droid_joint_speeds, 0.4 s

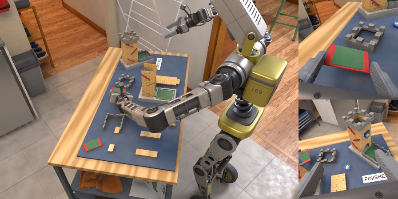R joints 106 49 -93 122 -124 54 60, 514 -81 299, 76 41 -51, 47 -88 0, 95. L joints 71 67 -100 86 5 15 -127, 572 294 69, 72 -57 -40, -69 -67 -29, 81. Torso joints 479. Base. Camera -192 1007 1001, 44 -57 -69, -79 -61 0

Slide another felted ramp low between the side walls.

[0.00, 0.00, 0.00, 0.00, 0.00, 0.00, 0.00, 0.14, 0.44, -0.15, -0.40, -0.28, -0.54, 0.61, 0.22, 0.35, 0.000, 0.000, 0.000, 0.000]
